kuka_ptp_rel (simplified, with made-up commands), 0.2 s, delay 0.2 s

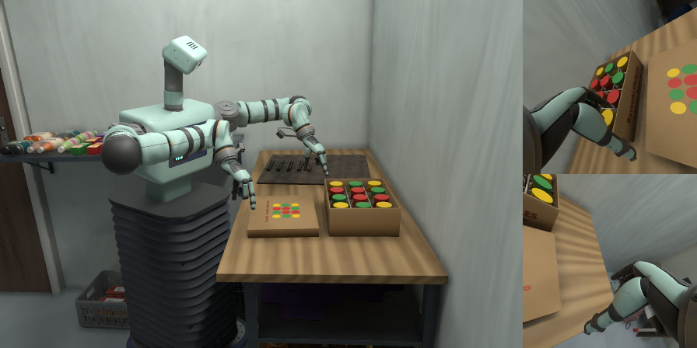R joints 91 63 -69 131 103 -123 147, 460 -156 130, 0 -1 -100, 94 -33 0, 57, tips 12 -8 104, 13 86 105, 5 37 62. L joints 75 75 -55 125 87 -86 84, 499 191 126, 1 0 -100, -98 21 -1, 57, tips 13 8 104, 13 -86 105, 5 -37 62. Torso joints 211. Base. Camera 1117 -974 546, -56 77 -31, 82 57 -4

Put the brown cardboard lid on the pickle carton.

R: PTP_REL {A1 -3.06, A2 -3.83, A3 -2.26, A4 -0.71, A5 -5.73, A6 0.93, A7 0.57}
R: GRIP(56.6)
L: PTP_REL {A1 -3.78, A2 -1.27, A3 -1.41, A4 0.93, A5 -5.94, A6 1.32, A7 1.37}
L: GRIP(56.9)
